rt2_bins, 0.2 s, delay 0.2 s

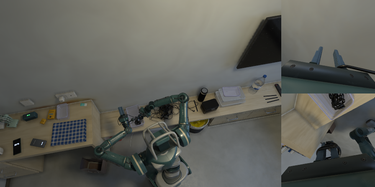R 443 -26 281, 8 66 -74, -66 -52 -53, 14. L 528 103 501, 90 -18 40, 30 -41 -86, 36. Base. Camera -240 236 1998, 46 -21 -86, -52 -85 -7

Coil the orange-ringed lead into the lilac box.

0 91 137 154 157 141 165 254 128 126 127 117 131 109 172 128 128 128
